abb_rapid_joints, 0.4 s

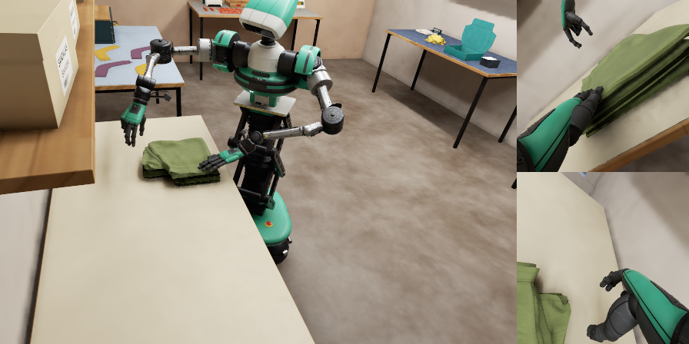R joints 93 60 -94 86 -110 52 -156, 616 -328 982, 2 -10 -99, 99 14 0, 72, tips 15 3 124, 24 90 126, 6 90 126, -10 40 66, -21 39 60. L joints 62 39 -93 105 19 -31 49, 454 -25 812, 19 -18 -96, -65 72 -26, 30, tips 56 -104 74, 27 -144 97, 4 -155 100, -18 -146 97, -40 -123 85. Torso joints 289. Base. Camera 1709 512 1748, -80 -23 -56, -34 94 9
T_ROB_R: MoveAbsJ [93.4,59.5,-93.7,86.1,-110.2,52.3,-156.0], vmax, fine, tool0;
T_ROB_R: g_MoveTo 71.8;
T_ROB_R: Set_thumb [14.5,3.3,124.4];
T_ROB_R: Set_index [24.0,90.0,125.7];
T_ROB_R: Set_middle [6.4,90.3,125.6];
T_ROB_R: Set_ring [-9.8,40.5,66.0];
T_ROB_R: Set_little [-21.3,39.2,59.5];
T_ROB_L: MoveAbsJ [61.6,39.4,-93.3,105.5,18.9,-30.9,49.2], vmax, fine, tool0;
T_ROB_L: g_MoveTo 30.4;
T_ROB_L: Set_thumb [55.6,-104.1,74.0];
T_ROB_L: Set_index [26.8,-144.1,96.5];
T_ROB_L: Set_middle [4.3,-154.9,99.6];
T_ROB_L: Set_ring [-17.8,-145.8,96.5];
T_ROB_L: Set_little [-39.8,-122.9,85.4];
Set_torso [289.4];
Set_base [0.0,0.0,0.0];

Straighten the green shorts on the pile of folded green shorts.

T_ROB_R: MoveAbsJ [93.4,59.4,-93.7,86.0,-110.1,52.4,-156.0], vmax, fine, tool0;
T_ROB_R: g_MoveTo 72.2;
T_ROB_R: Set_thumb [14.6,3.6,124.4];
T_ROB_R: Set_index [24.0,89.8,125.7];
T_ROB_R: Set_ring [-9.8,40.5,65.6];
T_ROB_R: Set_little [-20.7,38.8,58.7];
T_ROB_L: MoveAbsJ [62.2,40.0,-94.1,105.9,20.4,-31.5,48.5], vmax, fine, tool0;
T_ROB_L: g_MoveTo 15.4;
T_ROB_L: Set_thumb [55.3,-103.8,73.7];
T_ROB_L: Set_index [26.8,-142.1,98.3];
T_ROB_L: Set_middle [4.3,-147.1,108.5];
T_ROB_L: Set_ring [-16.8,-142.8,99.5];
T_ROB_L: Set_little [-39.8,-122.8,85.5];
Set_base [-0.1,0.1,0.0];
